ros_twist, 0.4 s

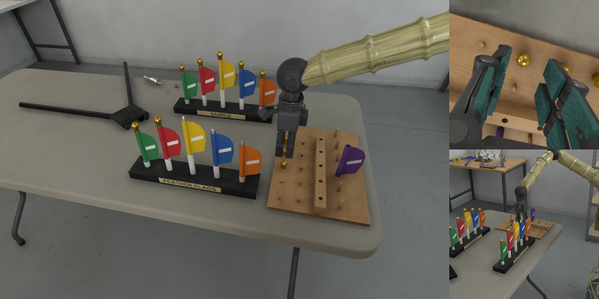R 724 -292 840, 0 0 -100, 75 -66 0, 38. Camera 235 129 1394, 68 -31 -66, -45 -89 -5

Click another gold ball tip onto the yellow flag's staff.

twist: {linear: {x: -0.003, y: -0.006, z: -0.076}, angular: {x: 0.00, y: 0.01, z: 0.00}}
gripper: {position: 0.038}
